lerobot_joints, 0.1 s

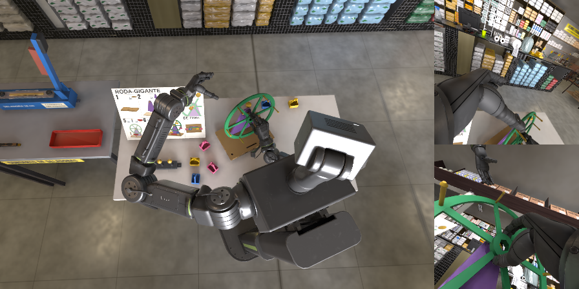R joints -16 20 -37 109 -130 -48 133, 423 -85 233, 98 12 -16, 17 -4 99, 42, tips 12 6 104, 19 60 106, 7 61 105, -8 36 47, -18 35 42. L joints 55 51 -33 119 89 -56 67, 480 80 505, -17 -87 -47, -98 19 0, 81, tips 13 10 103, 18 -89 104, 3 -89 105, -11 -90 102, -24 -88 86. Torso joints 814. Base. Camera 12 262 1228, 33 -14 -93, -38 -93 1
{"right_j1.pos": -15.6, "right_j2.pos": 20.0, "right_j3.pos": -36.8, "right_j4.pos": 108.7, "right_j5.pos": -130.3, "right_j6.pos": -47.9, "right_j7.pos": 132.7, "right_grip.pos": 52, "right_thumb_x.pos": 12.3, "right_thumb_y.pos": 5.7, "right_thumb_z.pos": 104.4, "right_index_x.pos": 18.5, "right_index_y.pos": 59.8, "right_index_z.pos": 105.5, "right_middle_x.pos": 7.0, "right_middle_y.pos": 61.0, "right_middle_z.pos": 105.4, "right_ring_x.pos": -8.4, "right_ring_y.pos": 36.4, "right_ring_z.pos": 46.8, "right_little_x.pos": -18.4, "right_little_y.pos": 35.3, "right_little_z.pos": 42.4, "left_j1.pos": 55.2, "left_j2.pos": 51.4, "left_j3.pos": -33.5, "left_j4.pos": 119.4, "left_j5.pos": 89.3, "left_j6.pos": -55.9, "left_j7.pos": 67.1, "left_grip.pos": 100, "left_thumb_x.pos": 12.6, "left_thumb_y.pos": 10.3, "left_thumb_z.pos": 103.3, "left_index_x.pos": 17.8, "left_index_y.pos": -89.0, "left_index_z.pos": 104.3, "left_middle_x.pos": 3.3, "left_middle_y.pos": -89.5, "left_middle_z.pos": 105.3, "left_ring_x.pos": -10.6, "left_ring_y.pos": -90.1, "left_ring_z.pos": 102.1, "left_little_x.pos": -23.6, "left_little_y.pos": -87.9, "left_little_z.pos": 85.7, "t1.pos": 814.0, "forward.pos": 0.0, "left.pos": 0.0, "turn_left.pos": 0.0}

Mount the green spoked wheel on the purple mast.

{"right_j1.pos": -14.4, "right_j2.pos": 19.7, "right_j3.pos": -36.7, "right_j4.pos": 107.9, "right_j5.pos": -129.9, "right_j6.pos": -47.5, "right_j7.pos": 132.9, "right_grip.pos": 34, "right_thumb_x.pos": 14.3, "right_thumb_y.pos": 30.5, "right_thumb_z.pos": 100.7, "right_index_x.pos": 20.0, "right_index_y.pos": 49.0, "right_index_z.pos": 103.1, "right_middle_x.pos": 4.4, "right_middle_y.pos": 47.0, "right_middle_z.pos": 100.3, "right_ring_x.pos": -8.5, "right_ring_y.pos": 36.6, "right_ring_z.pos": 46.7, "right_little_x.pos": -17.8, "right_little_y.pos": 34.5, "right_little_z.pos": 43.1, "left_j1.pos": 55.2, "left_j2.pos": 51.5, "left_j3.pos": -33.4, "left_j4.pos": 119.6, "left_j5.pos": 89.3, "left_j6.pos": -55.9, "left_j7.pos": 67.2, "left_grip.pos": 100, "left_thumb_x.pos": 12.6, "left_thumb_y.pos": 10.3, "left_thumb_z.pos": 103.3, "left_index_x.pos": 17.8, "left_index_y.pos": -89.0, "left_index_z.pos": 104.3, "left_middle_x.pos": 3.3, "left_middle_y.pos": -89.5, "left_middle_z.pos": 105.3, "left_ring_x.pos": -10.6, "left_ring_y.pos": -90.1, "left_ring_z.pos": 102.1, "left_little_x.pos": -23.6, "left_little_y.pos": -87.9, "left_little_z.pos": 85.7, "t1.pos": 814.0, "forward.pos": -0.1, "left.pos": 0.2, "turn_left.pos": 0.0}
